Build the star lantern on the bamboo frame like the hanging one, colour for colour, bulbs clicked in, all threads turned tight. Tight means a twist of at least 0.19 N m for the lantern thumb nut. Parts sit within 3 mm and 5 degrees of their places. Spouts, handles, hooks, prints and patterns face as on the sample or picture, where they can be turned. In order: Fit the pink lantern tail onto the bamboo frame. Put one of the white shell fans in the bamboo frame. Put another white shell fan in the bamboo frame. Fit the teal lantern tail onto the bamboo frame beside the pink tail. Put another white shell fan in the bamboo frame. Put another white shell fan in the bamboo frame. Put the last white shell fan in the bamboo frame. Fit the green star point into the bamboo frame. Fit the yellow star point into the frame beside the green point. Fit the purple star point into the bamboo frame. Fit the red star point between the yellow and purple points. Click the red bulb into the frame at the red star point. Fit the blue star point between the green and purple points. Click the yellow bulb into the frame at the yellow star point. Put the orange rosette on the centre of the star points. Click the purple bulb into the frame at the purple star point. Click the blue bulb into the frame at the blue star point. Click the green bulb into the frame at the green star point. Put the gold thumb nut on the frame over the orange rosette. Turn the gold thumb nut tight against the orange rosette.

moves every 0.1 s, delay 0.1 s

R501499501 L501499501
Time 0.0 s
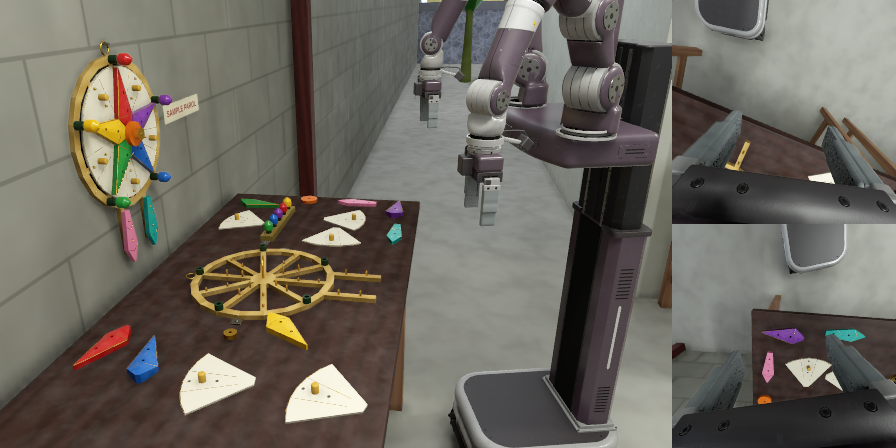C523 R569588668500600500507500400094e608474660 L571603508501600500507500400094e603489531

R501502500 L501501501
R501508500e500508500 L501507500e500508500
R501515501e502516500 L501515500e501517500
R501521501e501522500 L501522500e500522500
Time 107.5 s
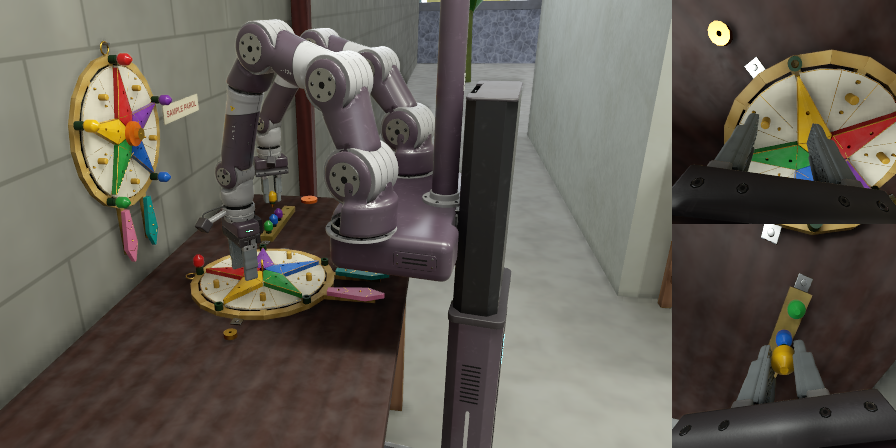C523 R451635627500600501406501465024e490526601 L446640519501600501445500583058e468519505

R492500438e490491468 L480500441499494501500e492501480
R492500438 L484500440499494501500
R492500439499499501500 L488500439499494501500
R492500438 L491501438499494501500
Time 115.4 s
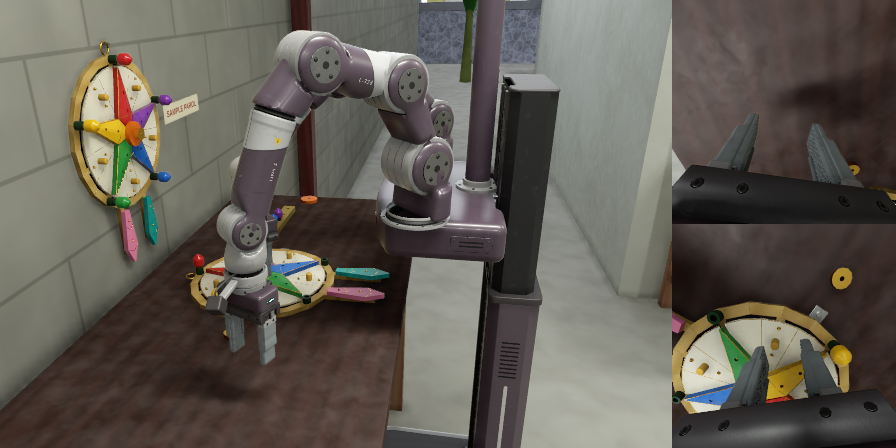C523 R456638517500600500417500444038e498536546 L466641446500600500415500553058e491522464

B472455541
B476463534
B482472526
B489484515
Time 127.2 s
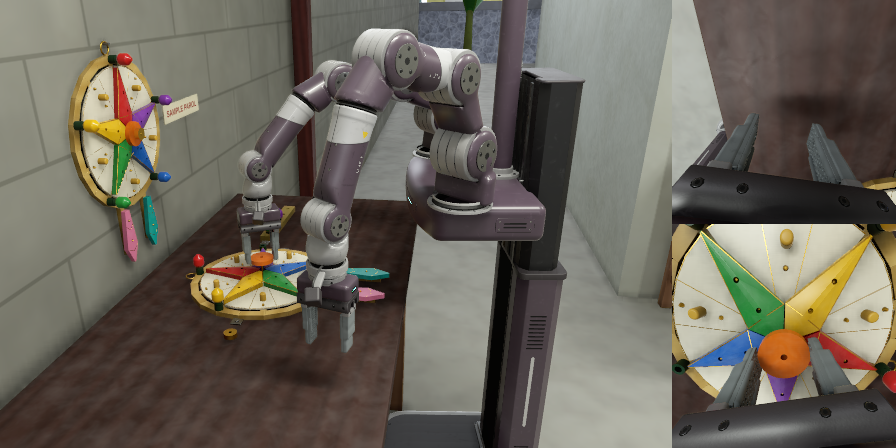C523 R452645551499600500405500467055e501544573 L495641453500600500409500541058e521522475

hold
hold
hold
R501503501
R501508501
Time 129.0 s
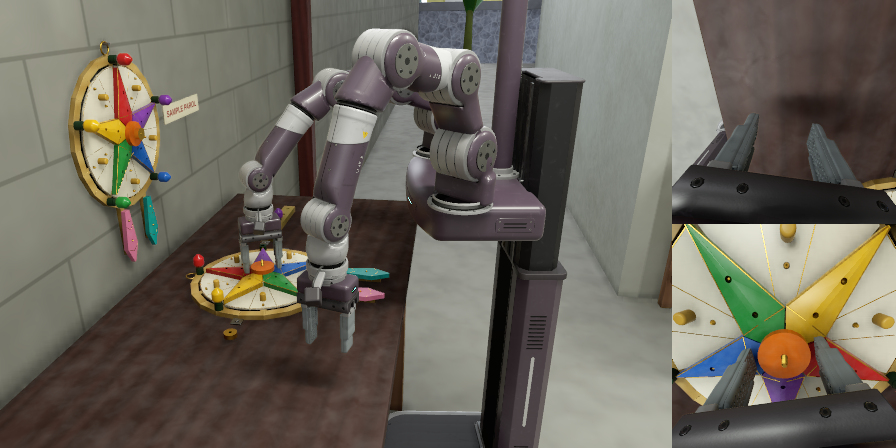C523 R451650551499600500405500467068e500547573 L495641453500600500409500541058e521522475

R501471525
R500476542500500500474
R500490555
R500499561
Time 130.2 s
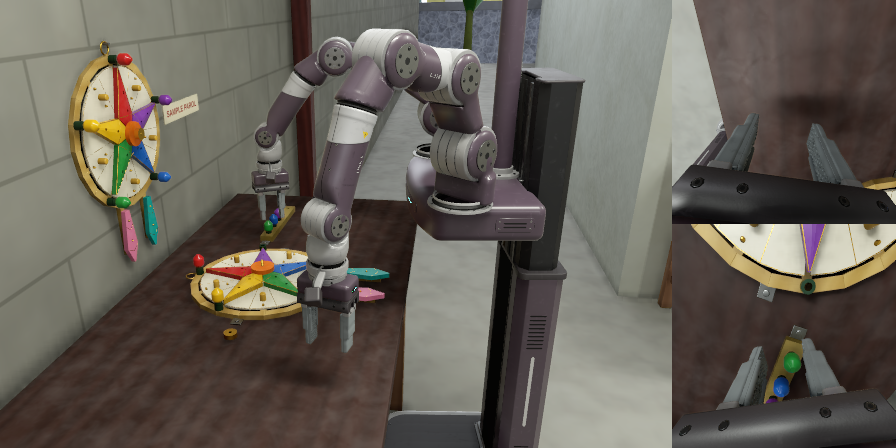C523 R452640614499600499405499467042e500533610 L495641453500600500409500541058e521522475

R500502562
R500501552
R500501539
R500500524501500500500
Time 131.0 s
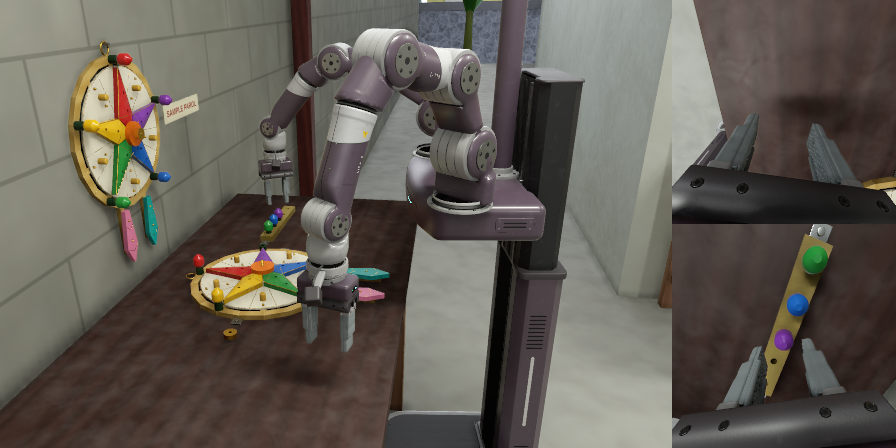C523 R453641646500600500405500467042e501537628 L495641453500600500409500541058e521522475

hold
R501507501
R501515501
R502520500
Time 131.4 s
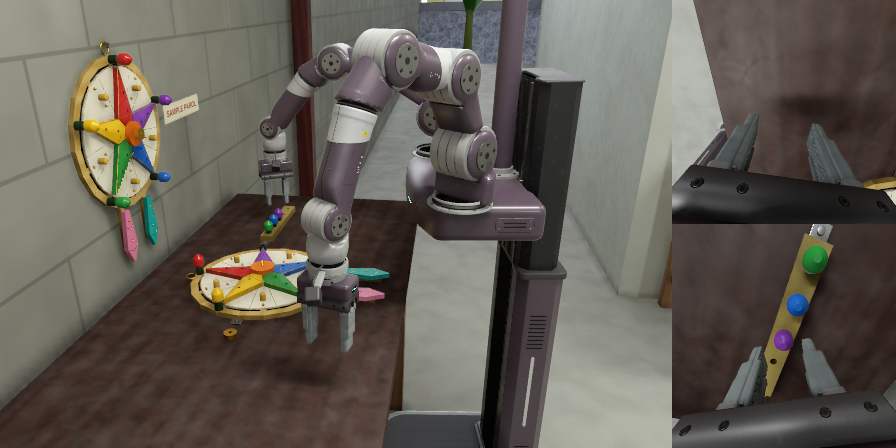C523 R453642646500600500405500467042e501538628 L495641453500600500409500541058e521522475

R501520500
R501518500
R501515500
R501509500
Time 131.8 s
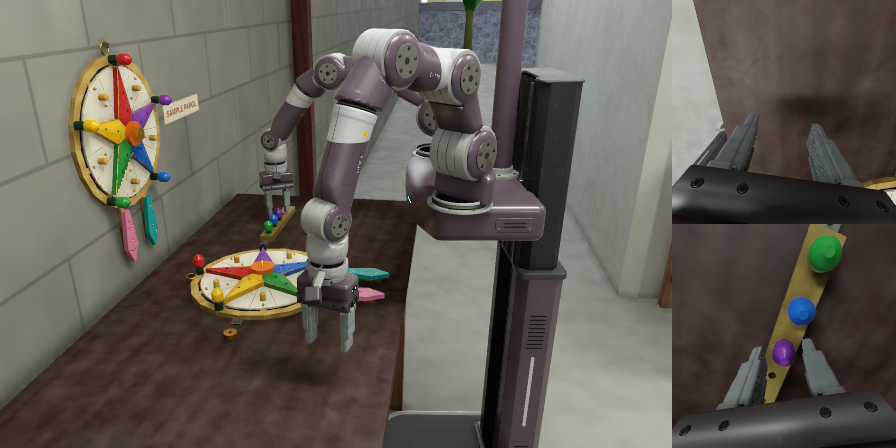C523 R453651646500600500405500467042e498545629 L495641453500600500409500541058e521522475

hold
hold
R501498500500500500476
hold
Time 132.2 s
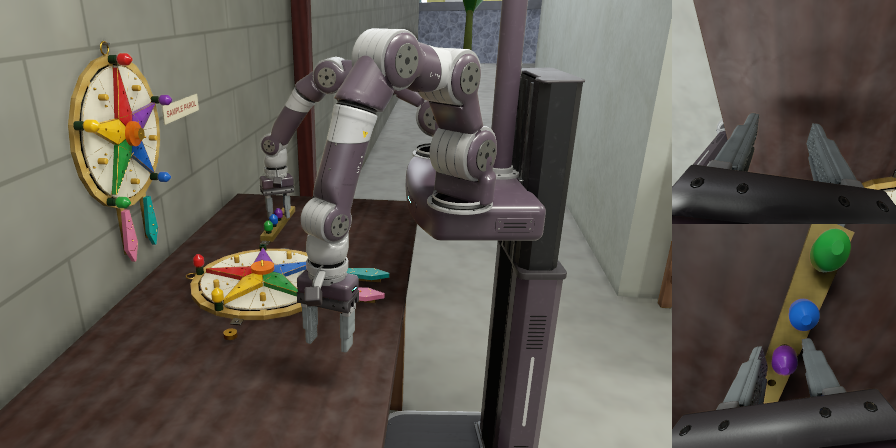C523 R453654646500600500405500467042e498546629 L495641453500600500409500541058e521522475

hold
hold
R501499501500500500493
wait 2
R501489500
R501477500
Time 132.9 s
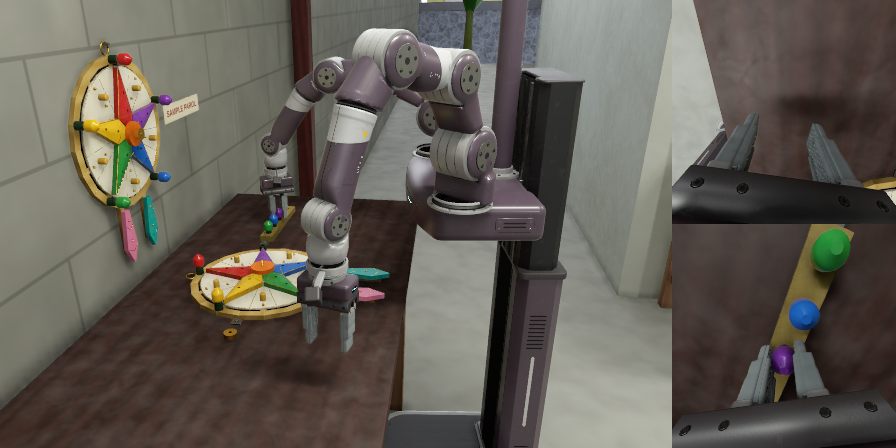C523 R453654646500600500405500467024e498546629 L495641453500600500409500541058e521522475

R500462497
R500454491
R498464471500498500500
R497482451499497500500
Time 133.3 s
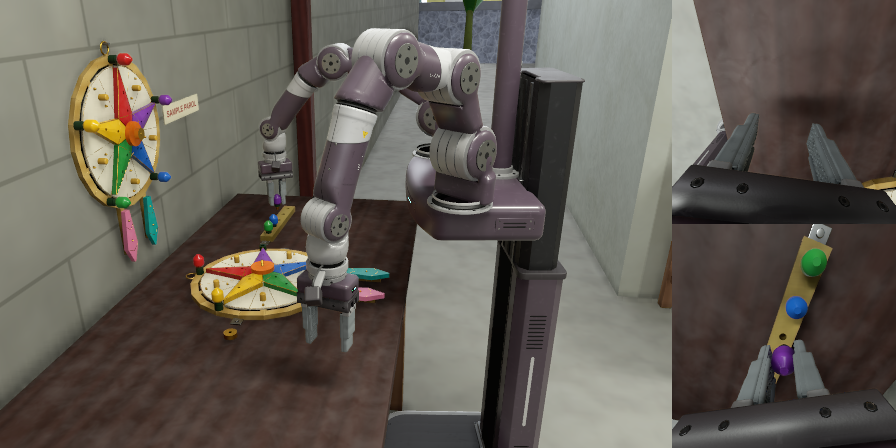C523 R453639644500600500405500467024e502536626 L495641453500600500409500541058e521522475

R496494440499497499500
R496499438499497499500
R495500437499496500500
R496501439499496500500
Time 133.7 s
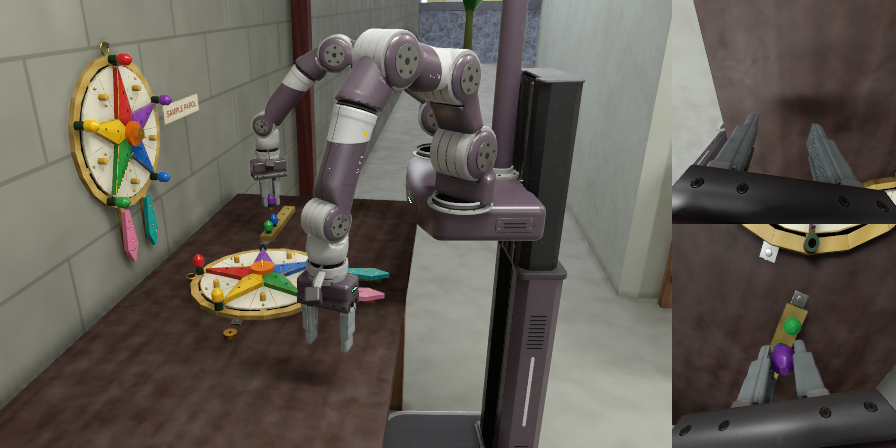C523 R450635621500600501407501463024e501531613 L495641453500600500409500541058e521522475

R496507442499497500500
R497513448499497500500
R499519468
R500522487
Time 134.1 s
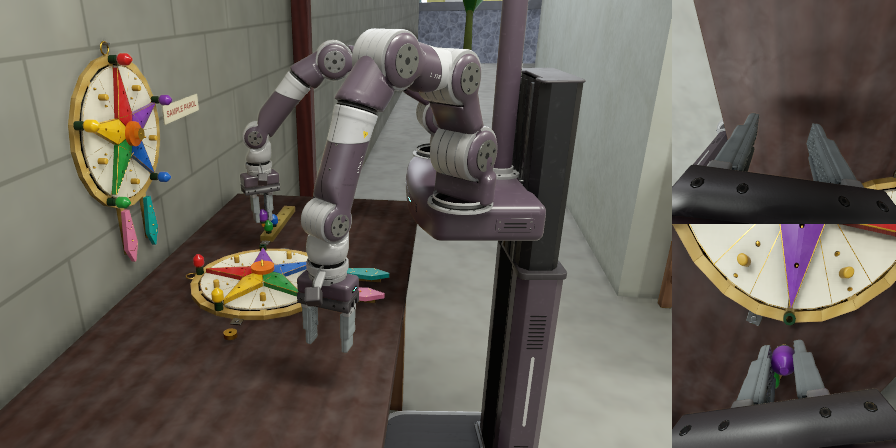C523 R447638596501600501409501459024e499535599 L495641453500600500409500541058e521522475

R501515498
hold
hold
R501499500
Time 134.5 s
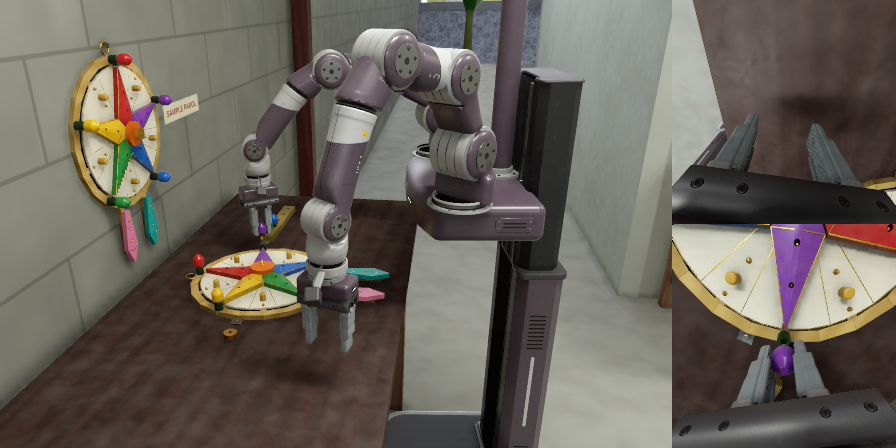C523 R447644592500600500409500458024e497539597 L495641453500600500409500541058e521522475

R501500500
R501505501501500501500
R501510502
R501512501
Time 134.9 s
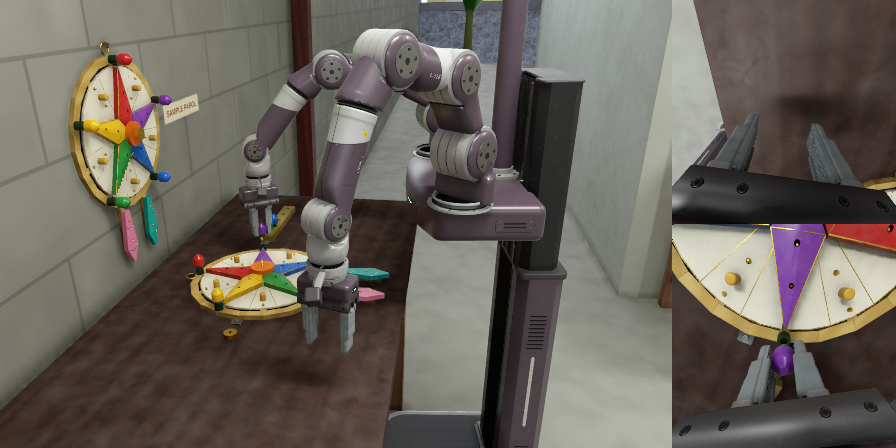C523 R447645592500600500409500458024e497540597 L495641453500600500409500541058e521522475

R501512501
R501511501
R501509501
R501506501
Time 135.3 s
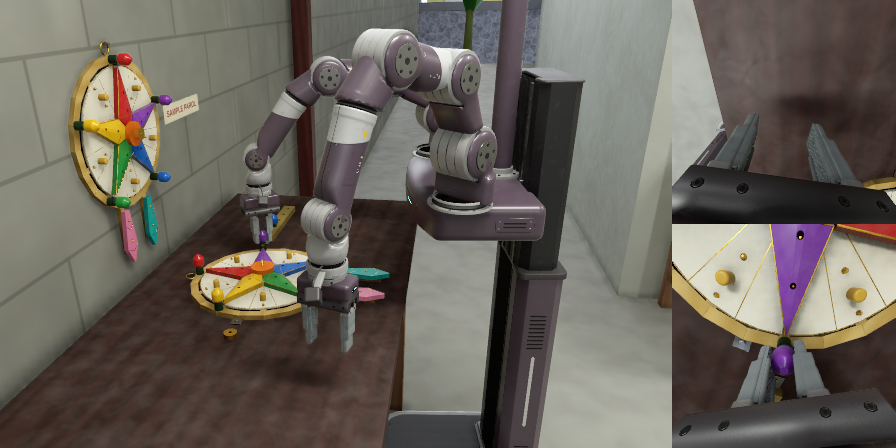C523 R447650592500600501409500458024e495543596 L495641453500600500409500541058e521522475

hold
hold
hold
R501507501
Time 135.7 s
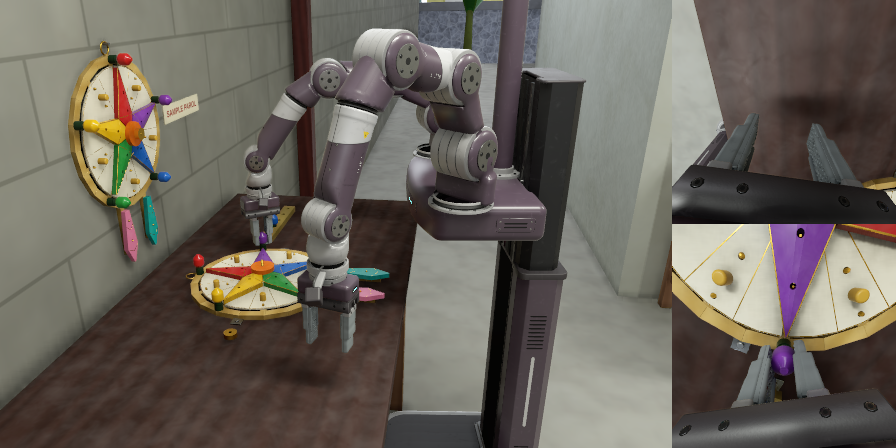C523 R447651592500600501409500458024e495544597 L495641453500600500409500541058e521522475

R501511501
R502515501
R502519501
R502520501
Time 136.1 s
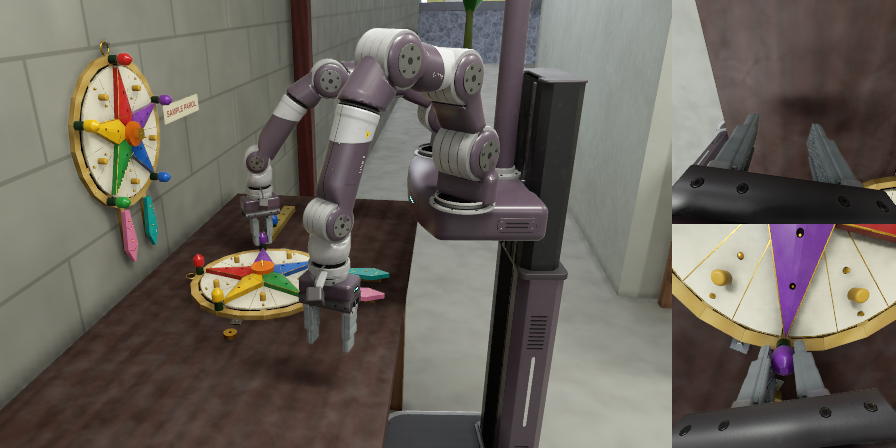C523 R447652592499600501409499458024e495545597 L496640453500600500409500541058e520522475

hold
R501512501
R501505501
R501503501
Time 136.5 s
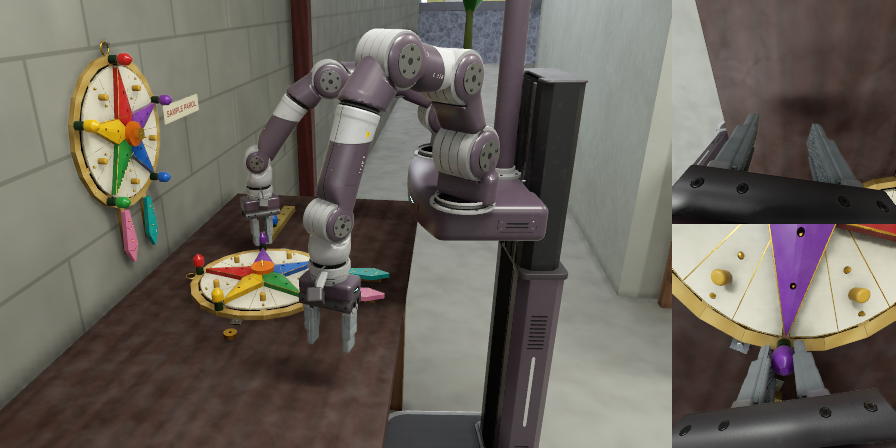C523 R447652592499600501409499458024e495545596 L496641453500600500409500541058e520522475

hold
hold
hold
R501500500
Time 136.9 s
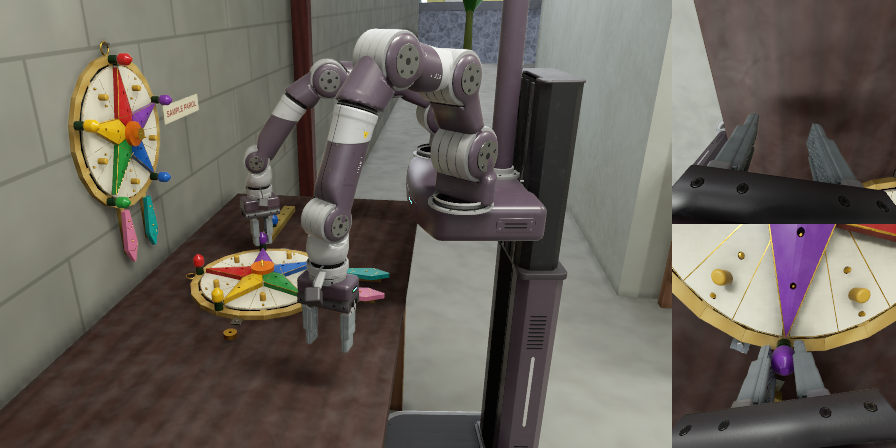C523 R447652592500600501409500458024e495545597 L495641453500600500409500541058e521522475

R501498500
R501497500
hold
hold
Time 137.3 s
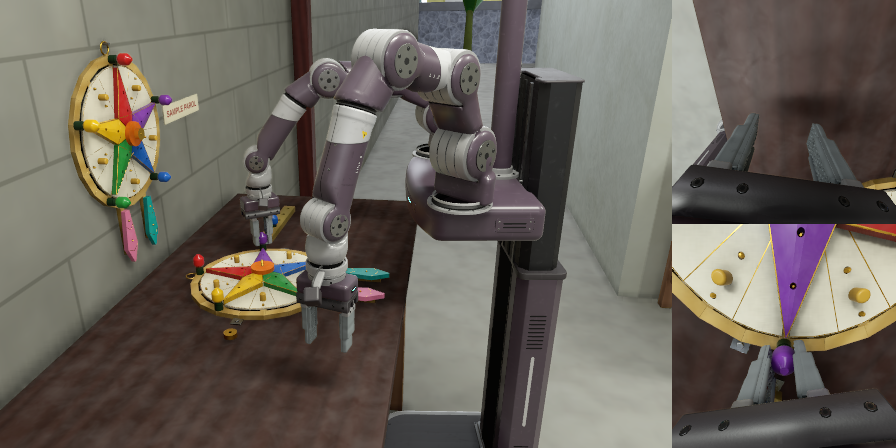C523 R447652592500600501409500458024e495544596 L495641453500600500409500541058e521522475

R501497501500500500514
hold
hold
hold
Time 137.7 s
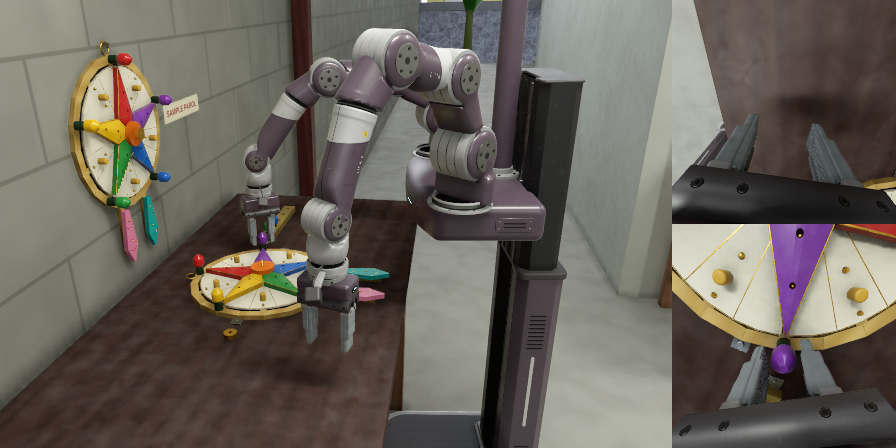C523 R447651592500600501409500458038e495544597 L495641453500600500409500541058e521522475

R501495501
R501484501
R502475509
R502471524500501500500
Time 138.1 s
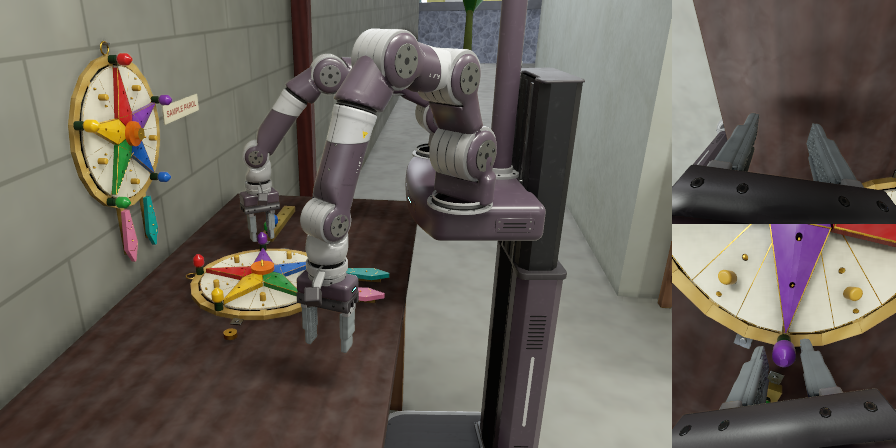C523 R447647593500600501409500458038e496542597 L495641453500600500409500541058e521522475

R503478541500503500503
R503491555500504500500
R504501562500505500500
R504504562500505500500
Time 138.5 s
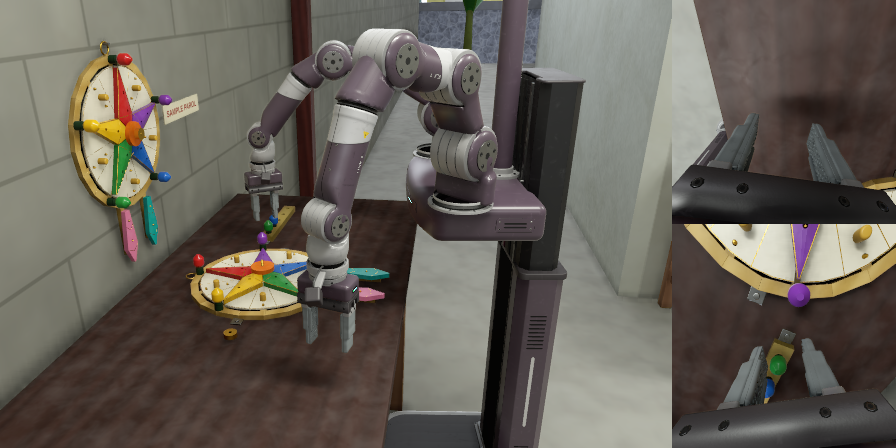C523 R448639608499600500408500461041e499535606 L495641453500600500409500541058e521522475

R504504554500504499500
R504503539
R503501524501502500500
hold
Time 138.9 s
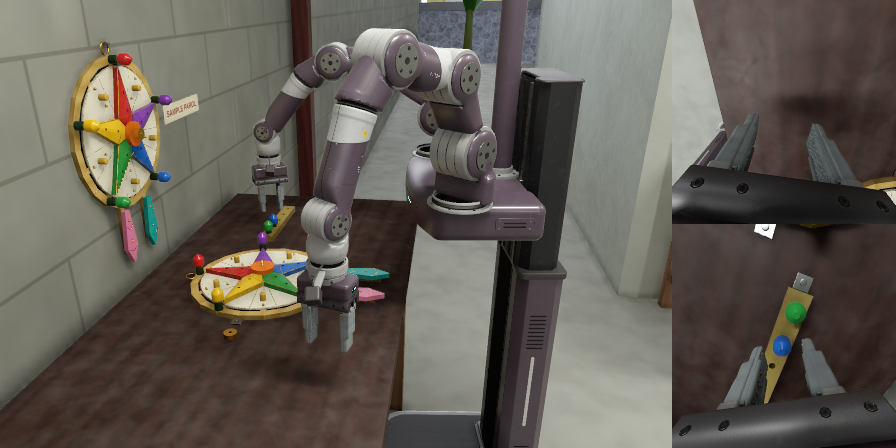C523 R450641632500600499406500467041e499536619 L495641453500600500409500541058e521522475

R501500502
hold
hold
hold
R501507501
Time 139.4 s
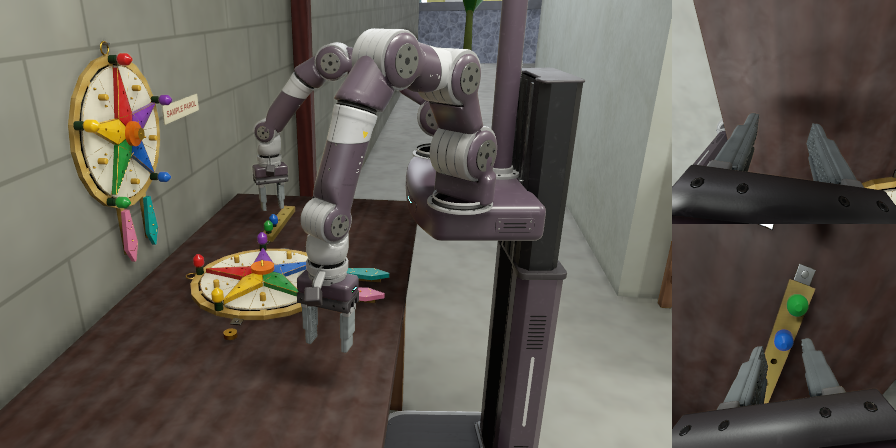C523 R450641633500600500405500468041e499537620 L495641453500600500409500541058e521522475

R501515501
R501519501
R501520500
R501519500
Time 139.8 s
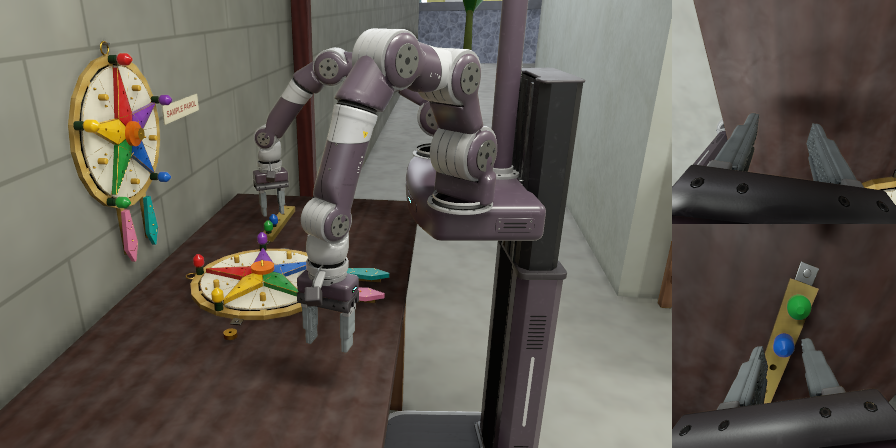C523 R450647633500600500405500468041e498541621 L495641453500600500409500541058e521522475

R501516500
R501509500
hold
hold
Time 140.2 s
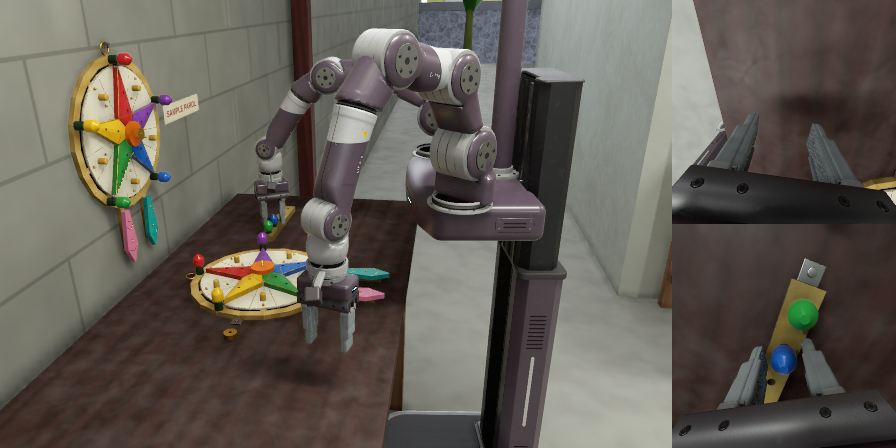C523 R450654633500600500405500468041e496546621 L495641453500600500409500541058e521522475

R501499501499500500477
R501499501
hold
hold
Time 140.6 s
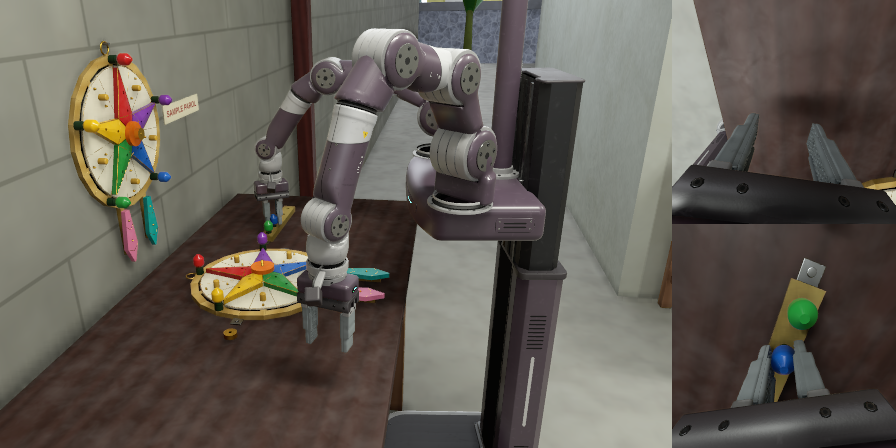C523 R450654633500600500405500468024e496546621 L495641453500600500409500541058e521522475

R501499500500500501492
hold
hold
hold
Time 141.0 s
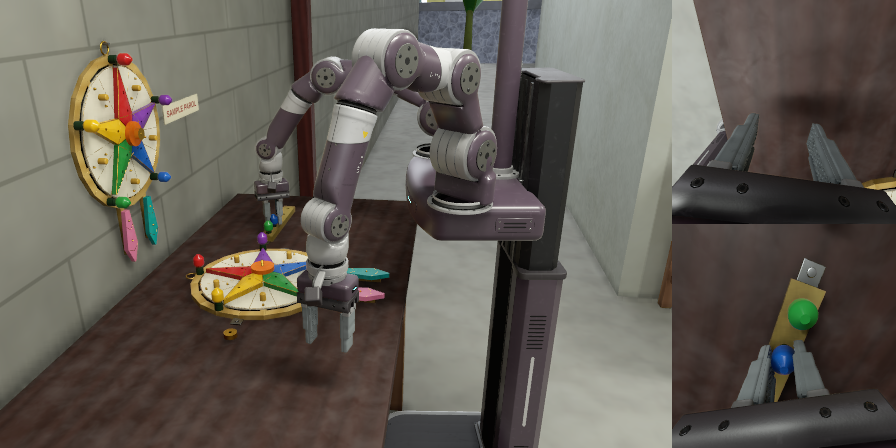C523 R450654633500600500405499468024e496546621 L495641453500600500409500541058e521522475

R501490500
R501478500
R502463499
R505455495500501499500
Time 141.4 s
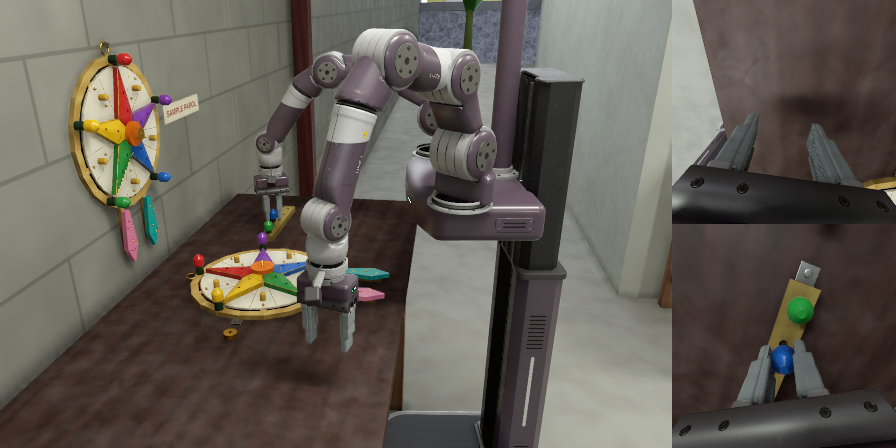C523 R450648633499600500405499468024e497542621 L495641453500600500409500541058e521522475

R515464479500505499500
R525479462500509499500
R531491453500511499500
R534497450499512499500
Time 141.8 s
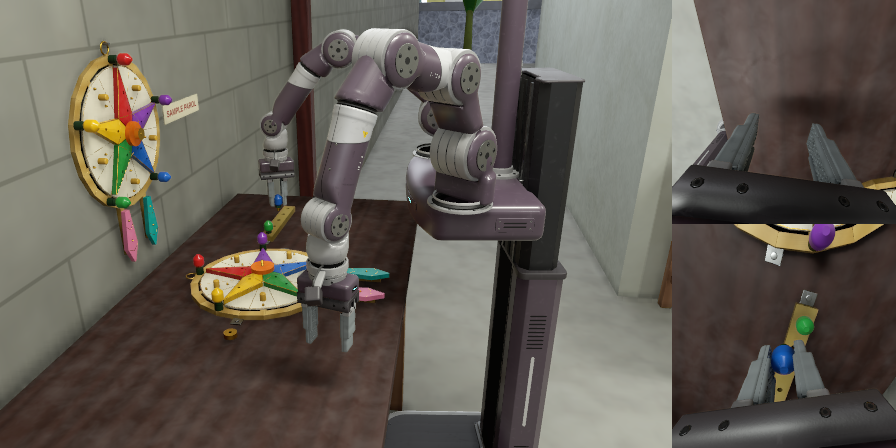C523 R457635621499600500403499476024e504528615 L495641453500600500409500541058e521522475

R534500450499512500500
R534500451499512500500
R534500451499512499500
R534501450499512499500
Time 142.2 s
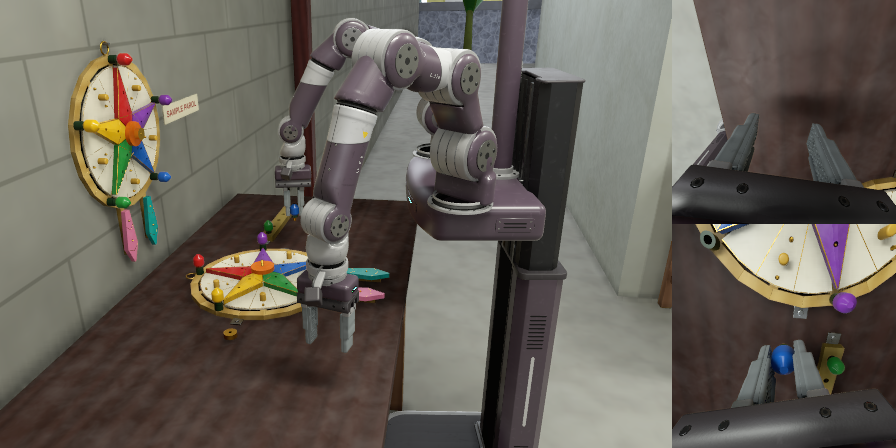C523 R471635599499600501400499494024e510521602 L495641453500600500409500541058e521522475

R534501450499512499500
R534501451499512500500
R532507455499511500500
R528514461499509499500
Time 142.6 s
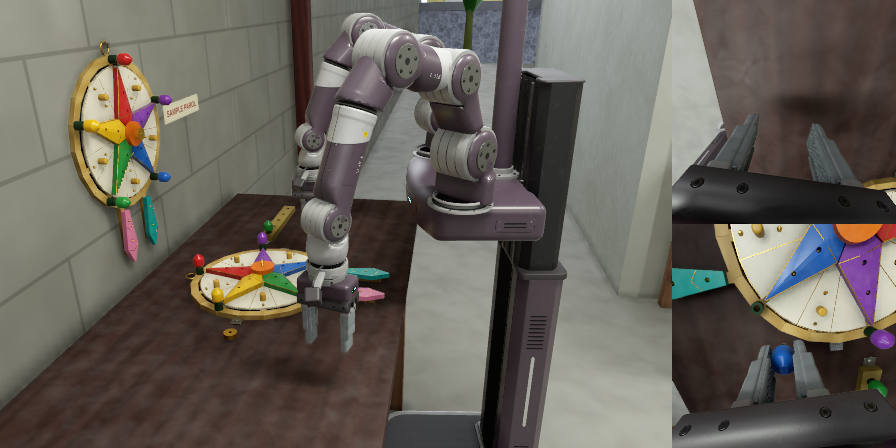C523 R484636577499600501401499512024e516518589 L495641453500600500409500541058e521522475

R517519476498506499500
R507520491
R503514499499501500500
hold
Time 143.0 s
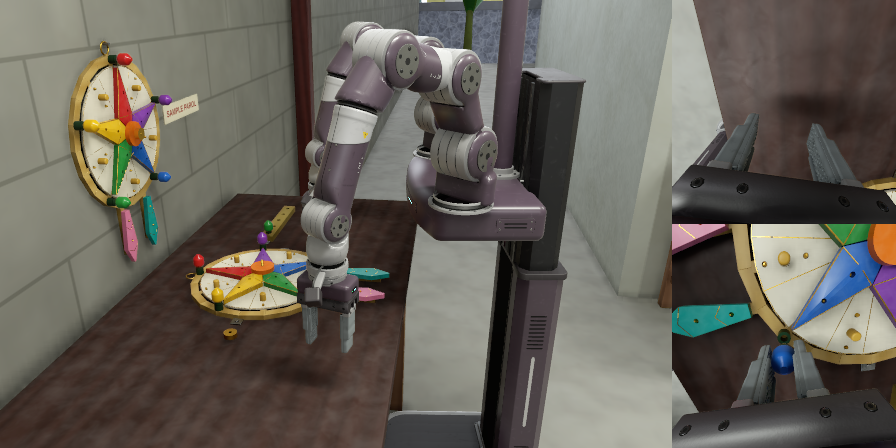C523 R489644568500600500402500519024e516523581 L495641453500600500409500541058e521522475

hold
hold
R500505501501500500500
R500511501
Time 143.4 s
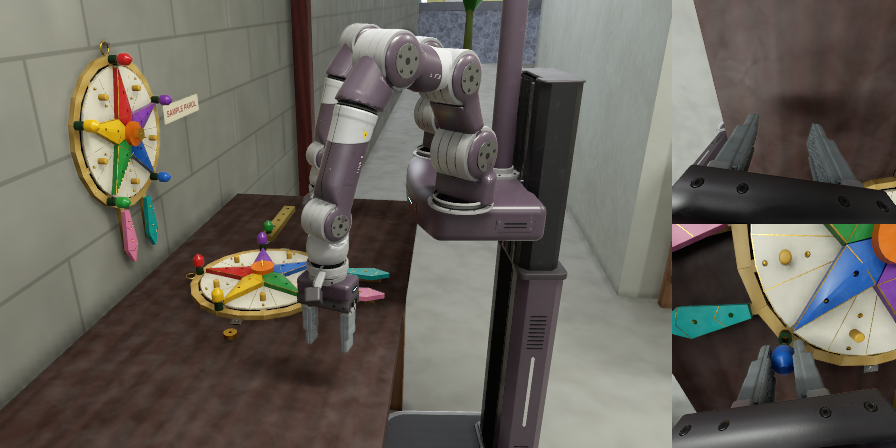C523 R489644568500600500402500519024e516524580 L495641453500600500409500541058e521522475

R500512501
R501511501
R501510501
R501509501
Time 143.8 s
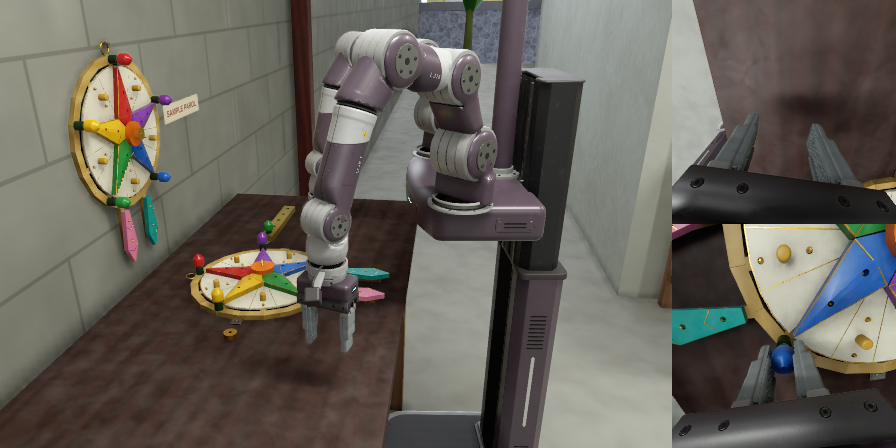C523 R489650568500600501402500519024e513528579 L495641453500600500409500541058e521522475

R501506501
hold
hold
R501506501501500500500
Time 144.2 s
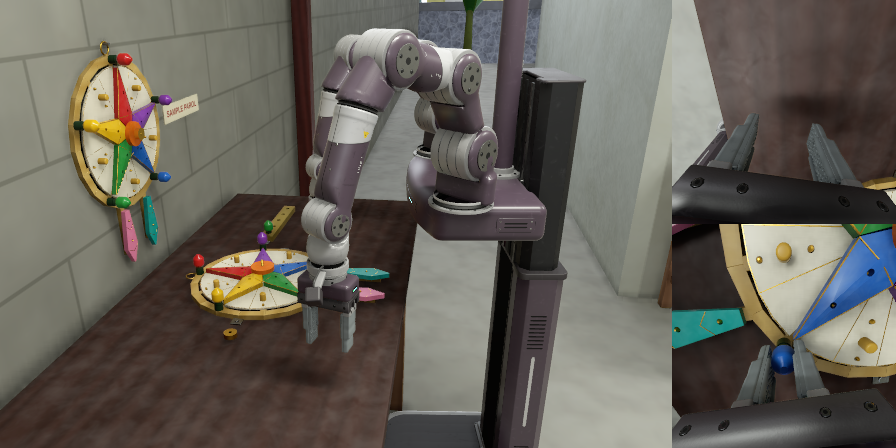C523 R489651568500600500402500519024e512530579 L495641453500600500409500541058e521522475

R501510501
R501513501
R501516501
R501517501
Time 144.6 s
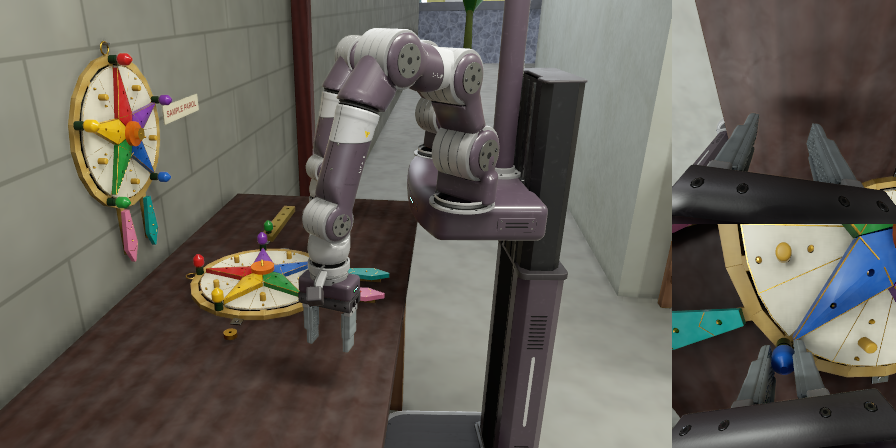C523 R489652568499600501402499519024e512530578 L496640453500600500409500541058e520522475

R501516501
R501510501
R501504501
R501502501
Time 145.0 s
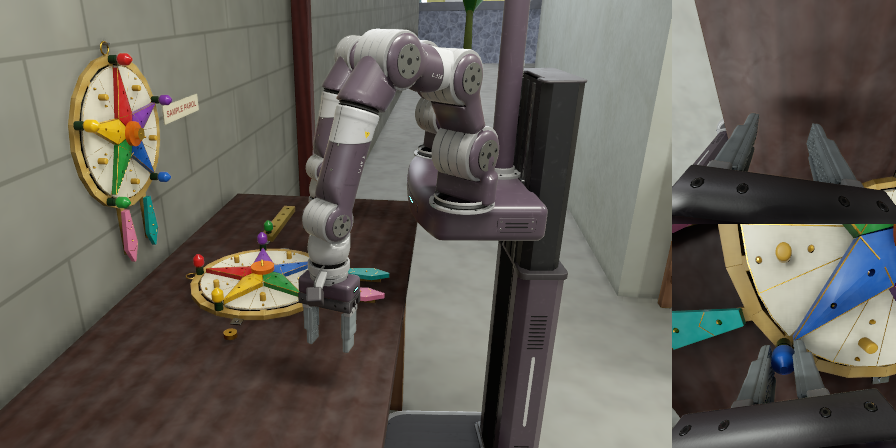C523 R489652568500600501402500519024e512530578 L495641453500600500409500541058e520522475

hold
hold
hold
R501499501
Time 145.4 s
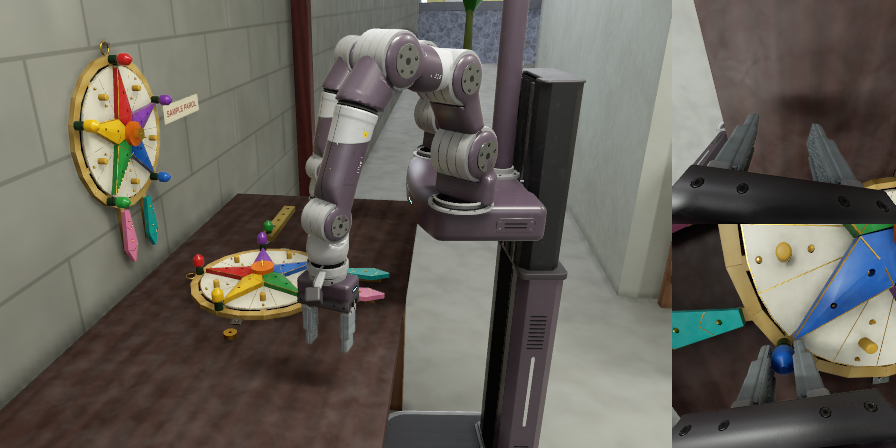C523 R489652568500600501402500519024e513530578 L495641453500600500409500541058e521522475

R501497501
hold
hold
hold
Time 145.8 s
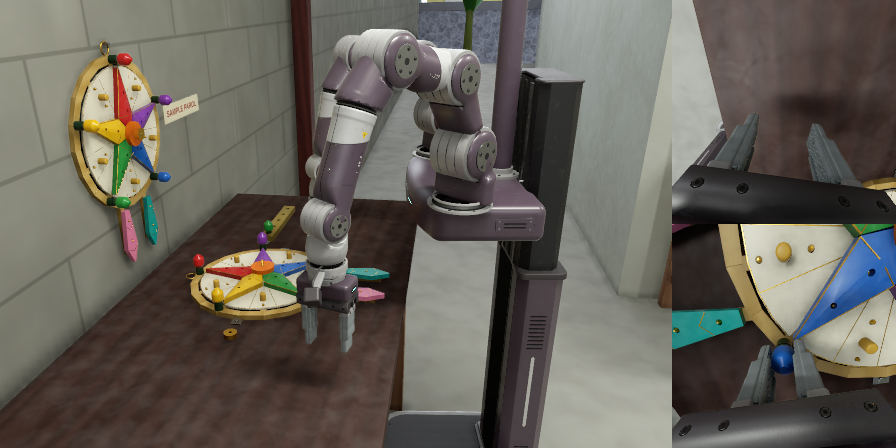C523 R489652568500600501402500519024e513530578 L495641453500600500409500541058e521522475

hold
R501497501500500500514
hold
hold
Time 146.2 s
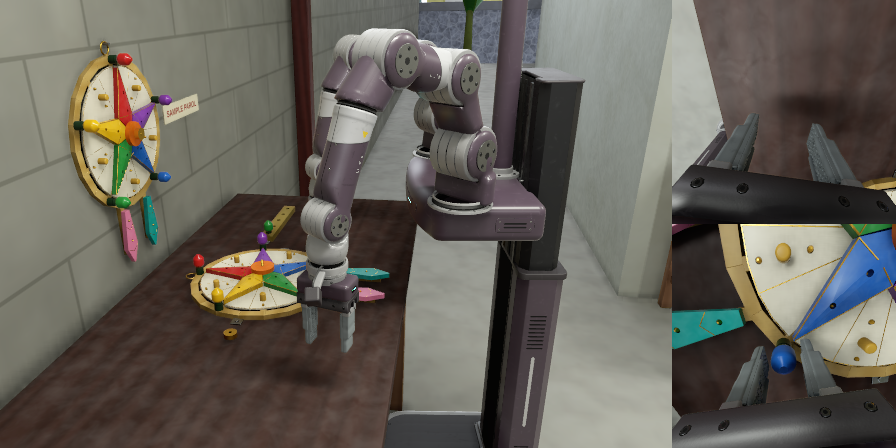C523 R489651568500600501402500519038e513530578 L495641453500600500409500541058e521522475

hold
R501498501 L499499502500500500488
R501489501 L493499507500502500500
R499479503 L484499513500505500500
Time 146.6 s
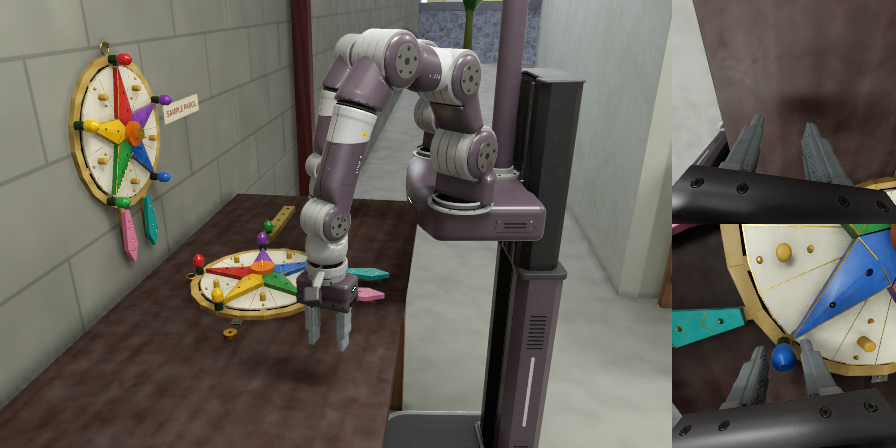C523 R489651568500600501402500519038e513529578 L495641453500600500409500541046e520522475

R491473512 L472499520500509500500
R480472524500500500503 L463499527500512500500
R470483537 L457499532500514501500
R463496545500500500500 L454499533500514501500
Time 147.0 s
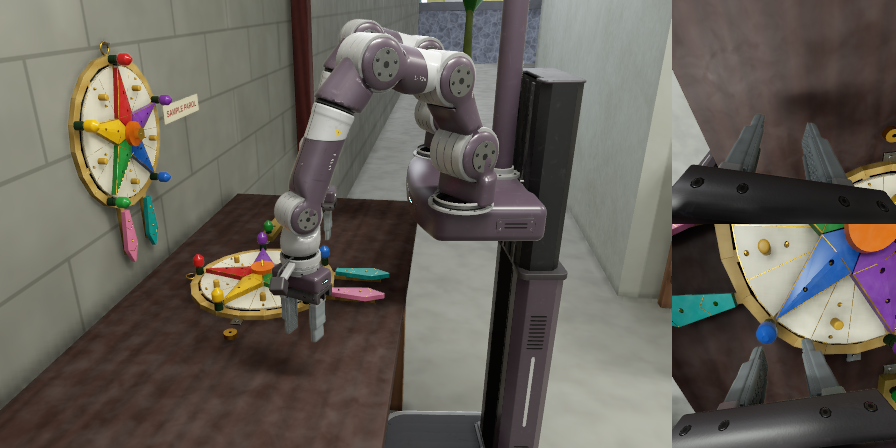C523 R483639575500600501402500519041e515522584 L481641463501600500416501554046e514524480

R461502548 L453500533500514501500
R460503548500500500500 L453499533501514501500
R460502549 L455499533501514501500
R461502549 L456500532500514501500
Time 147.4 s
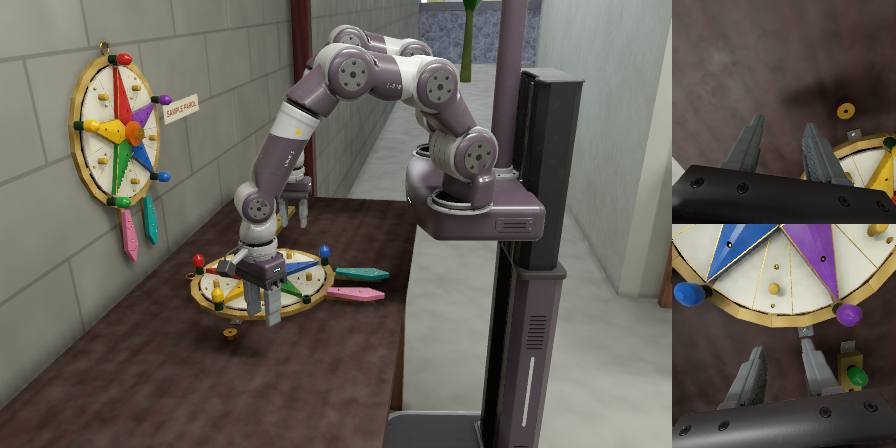C523 R467640596501600500402501519041e508525597 L461641477501600500429500570046e504528490

R461503548 L458504531500513501500
R463503545 L463510526501512501500
R472502535 L477515516501508501500
R482501524500500501500 L491517506
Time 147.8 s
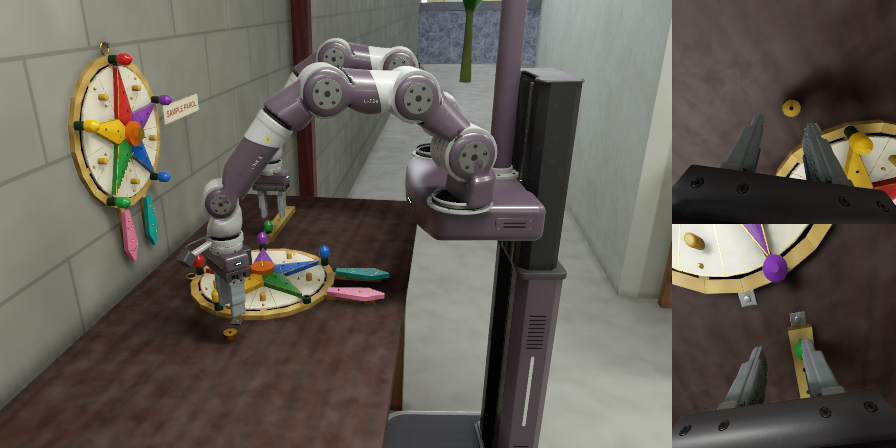C523 R451641616501600500402501519041e500533609 L444644489500600500443500582046e495537497

R491500512 L499511501
hold
hold
L501499500500500500500
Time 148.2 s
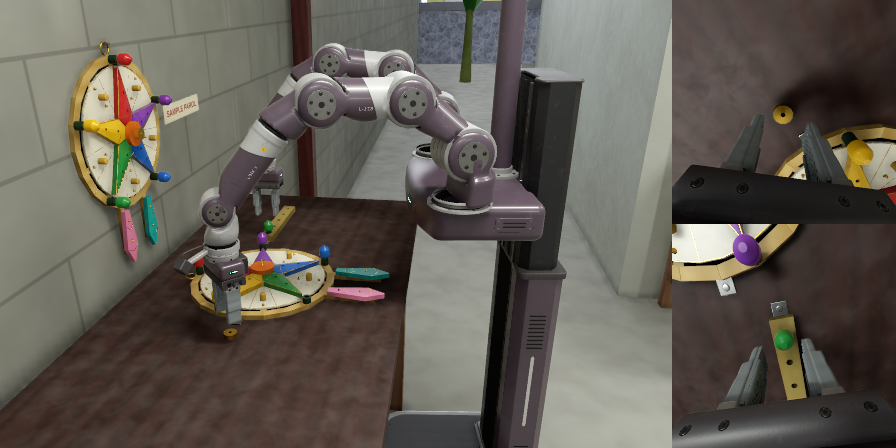C523 R448641620500600499402500519041e498537613 L443648490500600500444500583046e492542498

hold
hold
R500500500
hold
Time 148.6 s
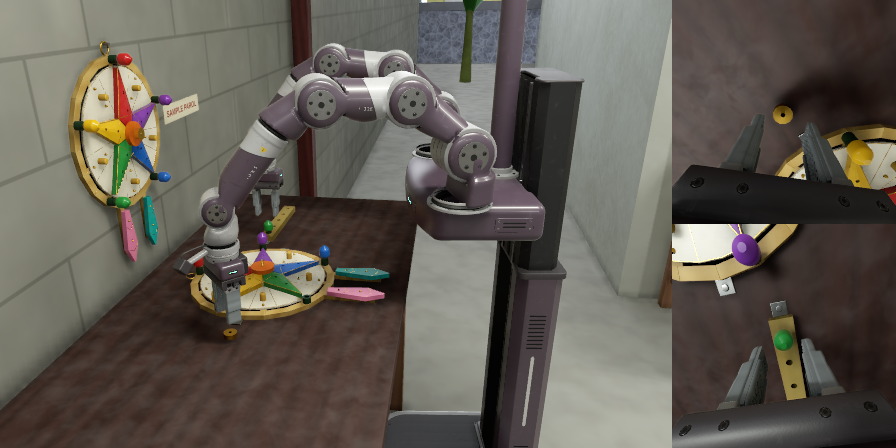C523 R448641620500600500402500519041e498537613 L443648490500600500444500583046e492542498

hold
hold
R502506500 L501507500
R503514500 L501515499
R502519500 L501520499
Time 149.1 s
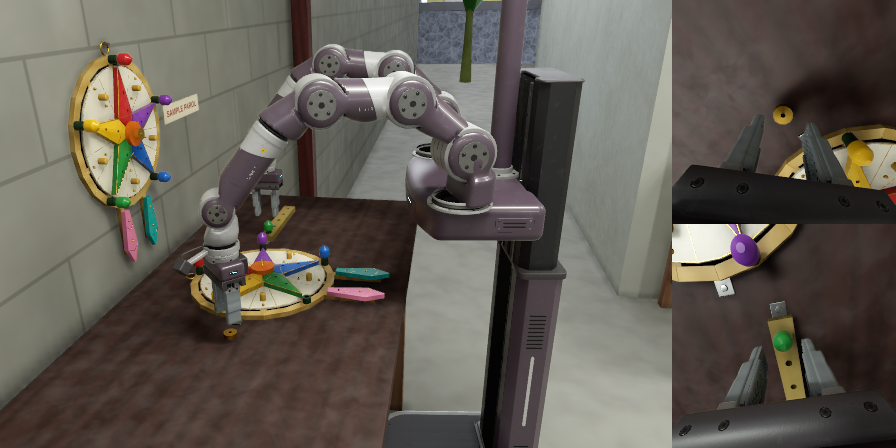C523 R448643620500600500402500519041e498538613 L443649490500600500444500583046e492543498

R501520500501500501500 L501520500
R502519500 L502519500
R502515500 L501515500
R501508501 L502508500
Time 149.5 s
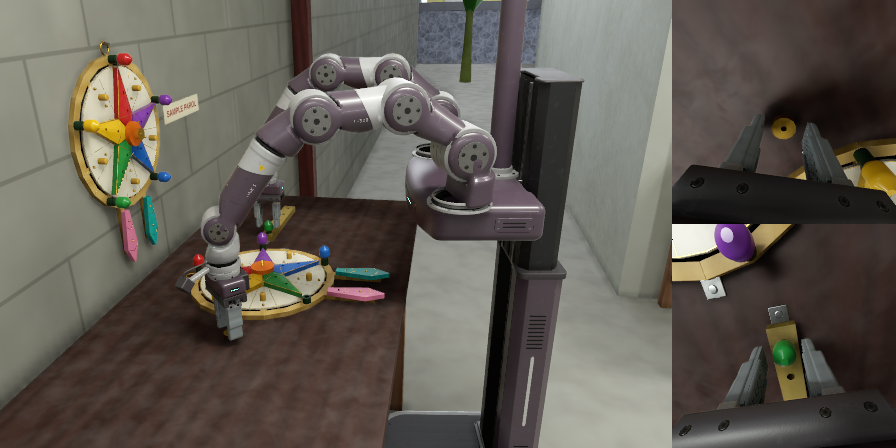C523 R448651620500600501402500519041e496543613 L443658490500600500444500583046e490549498

R501503501
hold
R501499500500500500477 L501499501500500500477
hold
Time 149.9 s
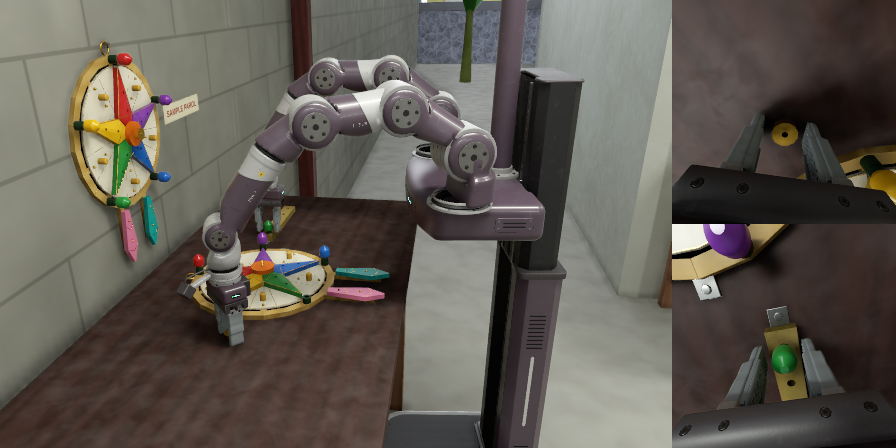C523 R448654621500600501402499519041e495545613 L444660490500600500444500583046e490551497

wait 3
R501499500500500500493 L501499500500500500494
hold
hold
R501499500500500500504
hold
R502498500 L501499499
hold
